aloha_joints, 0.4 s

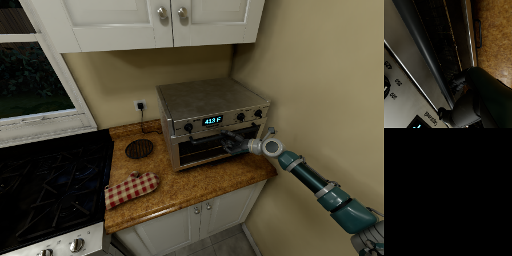R joints 10 61 -10 98 103 -36 123, 603 -290 1181, 70 67 24, 30 3 -95, 24, tips 15 27 124, 24 66 126, 6 66 125, -10 40 66, -21 39 59. Torso joints 880. Base. Head -14 37. Camera 137 -27 1615, 77 -19 -61, -25 -97 0
[0.167, 1.059, -0.179, 1.715, 1.791, -0.631, 2.154, 0.25, 0.015, 0.027, 0.124, 0.024, 0.066, 0.126, 0.006, 0.066, 0.125, -0.010, 0.040, 0.066, -0.021, 0.039, 0.059, 0.880, 0.000, 0.000, 0.000, -0.248, 0.651]

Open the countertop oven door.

[0.167, 1.059, -0.178, 1.715, 1.791, -0.631, 2.154, 0.11, 0.015, 0.032, 0.124, 0.024, 0.059, 0.125, 0.006, 0.059, 0.125, -0.010, 0.040, 0.065, -0.021, 0.039, 0.059, 0.880, 0.000, 0.000, 0.000, -0.247, 0.651]
